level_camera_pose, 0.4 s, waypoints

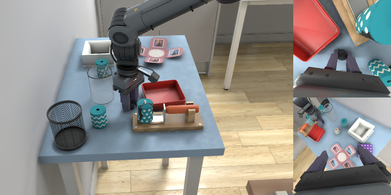R -14 374 1119, -27 80 -53, -80 12 59, 94. L -58 597 730, 0 100 0, -62 0 -79, 29. Base. Camera 612, 0 62 79, 100 1 0
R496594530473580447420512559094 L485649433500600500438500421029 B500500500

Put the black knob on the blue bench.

L485649433500600500438500421050
